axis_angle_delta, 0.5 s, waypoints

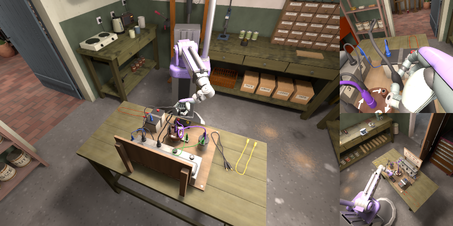R 607 -4 1028, 65 -33 -68, -46 -89 -2, 0, tips 18 35 104, 19 60 104, 7 33 70, -8 28 64, -17 31 56. Base. Camera 1298 37 1762, -69 -10 -72, -12 99 -2

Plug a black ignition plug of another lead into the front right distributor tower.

position: 0.6 0.1 -2.0; rotation: -0.04 0.07 1.00 1.1; thumb: 0.0 0.8 -0.5; index: 0.1 -0.9 -0.5; middle: 0.0 0.0 0.0; ring: 0.0 0.0 -0.1; little: 0.1 0.0 0.1
base: 0.0 0.0 0.0
